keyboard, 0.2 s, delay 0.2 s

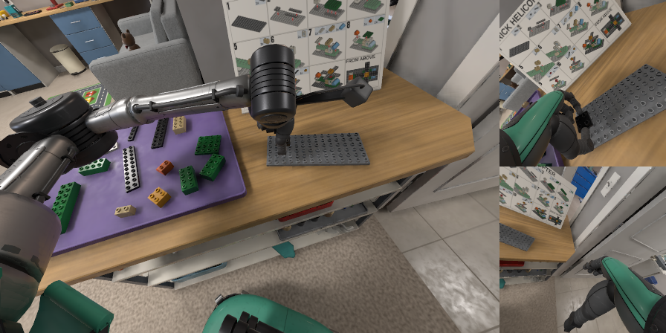R 368 69 32, 0 100 0, 35 0 93, 96, tips 15 -12 123, 21 106 124, 4 106 125, -13 107 122, -28 104 102. L 33 307 297, 0 100 0, -7 0 -100, 16, tips 18 -25 107, 19 -67 108, 7 -45 63, -10 -42 56, -22 -42 51. Base. Camera 347, -10 79 60, 99 13 0

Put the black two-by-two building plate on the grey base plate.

L> f2 w1 x15
